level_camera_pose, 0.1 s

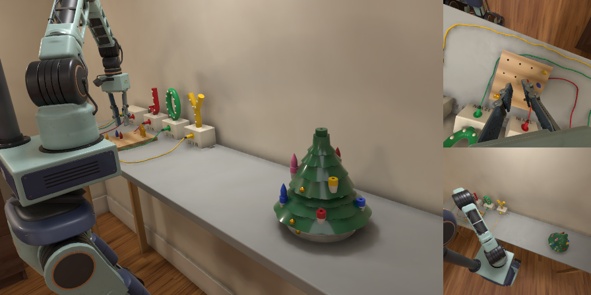R -428 340 1419, 0 100 0, -96 0 29, 26. Base. Camera 438, -3 32 95, 100 8 0
R393585605500600500404500529026 B500500500

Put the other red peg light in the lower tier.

R388586609500600501403500526026
